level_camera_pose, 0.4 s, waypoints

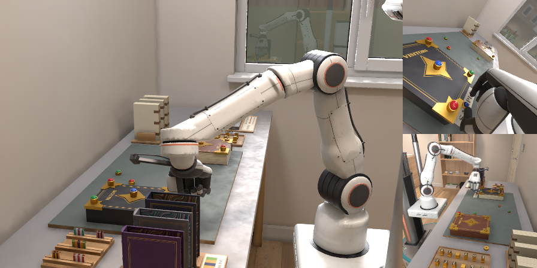R -51 590 1161, 0 100 4, 14 -4 99, 19, tips 24 38 154, 24 95 156, 9 62 105, -14 57 94, -30 55 85. Base. Camera 1423, 0 30 95, 100 -1 0
R487648540500600504514496599019t500500500i500500500m500500500r500500500l500500500 B500500500

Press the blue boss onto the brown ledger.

R487652540500600504514496599012t501505500i501495500r500500499
